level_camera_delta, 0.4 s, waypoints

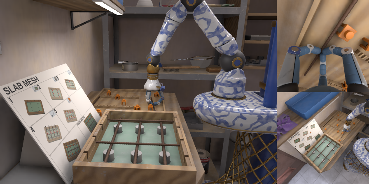R 78 380 1124, 0 100 0, -100 0 -1, 4, tips 0 -15 132, 7 4 133, -7 4 133. Base. Camera 390, 0 26 97, 100 -1 0

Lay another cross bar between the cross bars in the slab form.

R494436465500492501496t500504498i494497495m506496495
